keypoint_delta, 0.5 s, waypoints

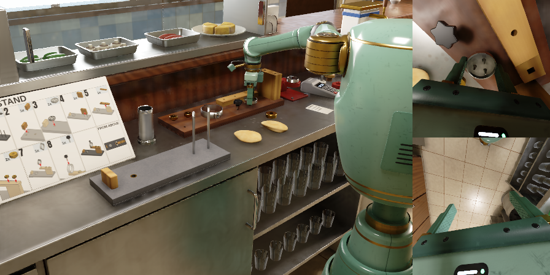R 954 374 1331, 0 100 0, -92 0 39, 110. L 185 606 1628, 0 100 0, 19 0 98, 57. Base. Camera 1557, 0 43 90, 100 -1 0

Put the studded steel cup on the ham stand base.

R500500500 L499464501497501485504500510 B500500500
